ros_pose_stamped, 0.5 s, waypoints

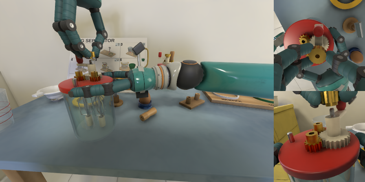R 424 72 125, -1 100 -7, 100 0 -10, 105, tips 0 -63 146, 12 60 147, -12 57 147. L 449 73 198, -2 1 -100, 85 -53 -2, 15, tips 0 16 145, 12 -17 146, -12 -16 146. Base. Head -6 22. Camera 194 -10 198, 92 -10 -38, -11 -99 0
right_pose: {position: {x: 0.4241, y: 0.0720, z: 0.1253}, orientation: {x: -0.540, y: -0.492, z: -0.457, w: 0.508}}
right_gripper: {position: 0.1050}
right_thumb: {thumb_x: 0.0000, thumb_y: -0.0634, thumb_z: 0.1462}
right_index: {index_x: 0.0115, index_y: 0.0600, index_z: 0.1467}
right_middle: {middle_x: -0.0115, middle_y: 0.0574, middle_z: 0.1467}
left_pose: {position: {x: 0.4490, y: 0.0734, z: 0.1980}, orientation: {x: -0.875, y: -0.483, z: 0.005, w: 0.009}}
left_gripper: {position: 0.0153}
left_thumb: {thumb_x: 0.0000, thumb_y: 0.0162, thumb_z: 0.1449}
left_index: {index_x: 0.0115, index_y: -0.0167, index_z: 0.1464}
left_middle: {middle_x: -0.0115, middle_y: -0.0158, middle_z: 0.1460}
base: {forward: 0.0000, left: 0.0000, turn_left: 0.000}
head: {pan: -0.106, tilt: 0.388}

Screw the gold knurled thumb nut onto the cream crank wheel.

right_gripper: {position: 0.0903}
right_thumb: {thumb_x: 0.0000, thumb_y: -0.0488, thumb_z: 0.1480}
right_index: {index_x: 0.0115, index_y: 0.0478, index_z: 0.1479}
right_middle: {middle_x: -0.0115, middle_y: 0.0475, middle_z: 0.1475}
left_pose: {position: {x: 0.4490, y: 0.0734, z: 0.1920}, orientation: {x: -0.875, y: -0.484, z: 0.006, w: 0.009}}
left_gripper: {position: 0.0005}
left_thumb: {thumb_x: 0.0000, thumb_y: 0.0044, thumb_z: 0.1404}
left_index: {index_x: 0.0115, index_y: -0.0058, index_z: 0.1424}
left_middle: {middle_x: -0.0115, middle_y: -0.0072, middle_z: 0.1435}
